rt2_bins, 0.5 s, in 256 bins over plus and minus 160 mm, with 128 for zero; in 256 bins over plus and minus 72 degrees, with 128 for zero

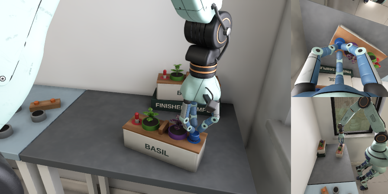R 379 -225 923, 0 0 -100, 27 96 0, 10, tips 0 -13 147, 12 6 147, -12 7 146. Base. Camera -95 -202 1261, 86 20 -48, 23 -97 -1

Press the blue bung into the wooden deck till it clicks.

0 128 128 124 128 128 128 255 128 133 128 124 126 127 132 125 128 128 128 128
